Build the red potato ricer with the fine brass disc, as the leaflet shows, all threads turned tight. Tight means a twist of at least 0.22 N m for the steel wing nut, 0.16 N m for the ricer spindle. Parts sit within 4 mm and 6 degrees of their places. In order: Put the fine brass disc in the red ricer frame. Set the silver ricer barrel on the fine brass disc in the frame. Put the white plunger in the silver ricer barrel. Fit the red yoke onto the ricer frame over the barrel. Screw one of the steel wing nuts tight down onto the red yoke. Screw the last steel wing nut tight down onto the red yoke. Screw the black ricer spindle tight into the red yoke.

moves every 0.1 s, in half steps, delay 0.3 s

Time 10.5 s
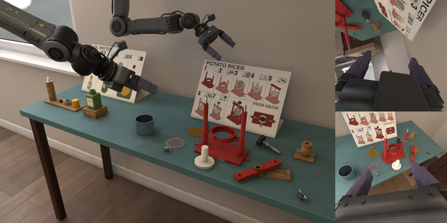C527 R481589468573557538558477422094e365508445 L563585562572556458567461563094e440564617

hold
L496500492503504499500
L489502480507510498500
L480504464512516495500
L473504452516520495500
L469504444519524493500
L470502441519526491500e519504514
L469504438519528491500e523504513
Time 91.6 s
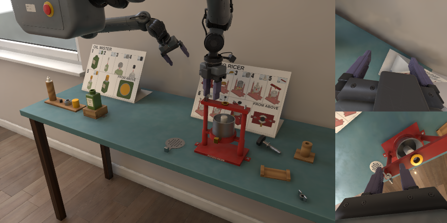C527 R540614507500600500563500422040e529502447 L513611622554580524584450478094e398563614

R500514500
hold
hold
hold
R500500500500500500460
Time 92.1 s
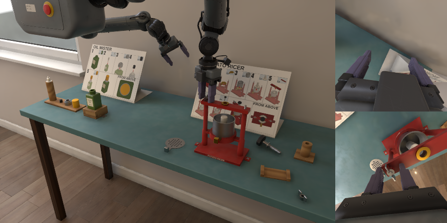C527 R535617506500600500563500422040e529503447 L513611622554581524584450478094e398563614

hold
hold
hold
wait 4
R502500501500520500500
R502498501500554500500
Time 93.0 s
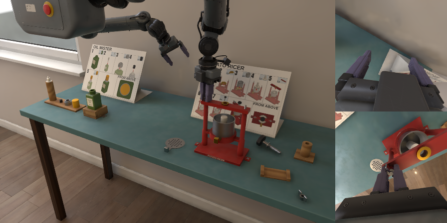C527 R535617506500600500563500422016e529503447 L513611622554581524584450478094e398563614

R503498499500578500500e497504495
R503498499500584500500
R503498499498584499500
R503498499498586499500
R501498498500568500500
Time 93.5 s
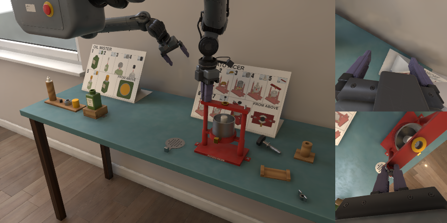C527 R535617506500600501532501405016e529503447 L513611622554581524584450478094e398563614

R501498498500532500500
hold
hold
R501498498500504500534
hold
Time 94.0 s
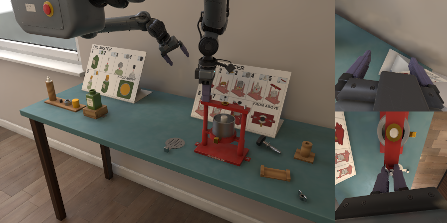C527 R535617507500600501472500404016e529504447 L513611622554581524584450478094e398563614

hold
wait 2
R500500500
R499502502500502500500
hold
R500500500
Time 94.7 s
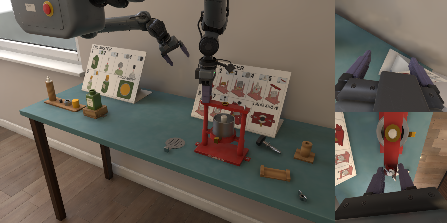C527 R535617506500600500471500404042e529503447 L513611622554581524584450478094e398563614

hold
hold
R500474500 L493498489503506503500
R501450498 L486494477506514506500
R506446487498500499500 L480490462508522507500
R512452474497500497500 L474488454510528509500
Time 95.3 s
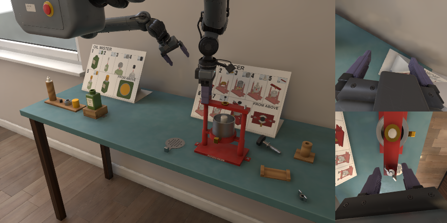C527 R535616506500600500470500405050e529503447 L513611622554581524584450477094e398563614

R522470450494500492500e467470471 L469488451513530512500e496498505
R531488428493500489500 L470486449513532512500
R540498412491500487500 L470486449514532510500
R543498402490500484500 L470486447512532510500
R540498397490500484500 L468488446511532512500
